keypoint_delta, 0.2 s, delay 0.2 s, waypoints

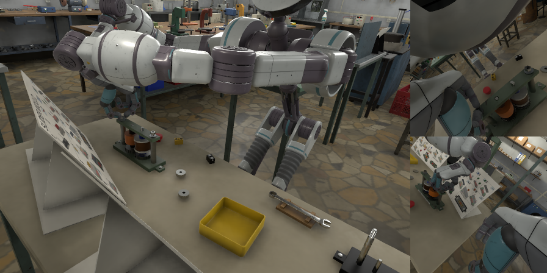R -396 310 1143, 0 100 0, -37 0 -93, 51, tips 21 22 153, 30 93 155, 6 94 154. L -253 400 857, 0 100 0, -77 0 -64, 0, tips 24 -44 133, 27 -72 136, 9 -54 88. Base. Camera 514, 3 47 88, 100 -7 0

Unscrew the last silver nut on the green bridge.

R500500499502500504498500496t500500500i500500500m500500500 L499504496511501489486501512t501494497i502507497m500500497 B500500500
